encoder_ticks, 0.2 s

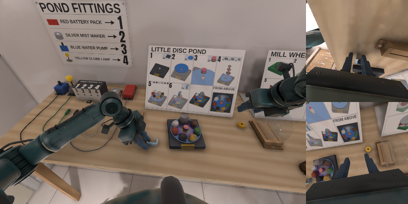R joints 98 70 -94 123 -110 71 53, 477 -283 149, 50 3 -86, 6 -100 -1, 45. L joints 38 36 -46 116 71 -87 -32, 383 69 22, -3 -48 -88, 100 -3 -1, 25. Torso joints 332. Base. Camera 113 10 467, 75 9 -66, 12 -99 0
3159,2849,976,3443,800,2861,2648,45,2476,2455,1520,3364,2858,1056,1682,25,332,0,0,2048

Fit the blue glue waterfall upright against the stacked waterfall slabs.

3159,2849,976,3443,800,2860,2648,45,2474,2453,1518,3361,2853,1059,1680,25,332,0,0,2048
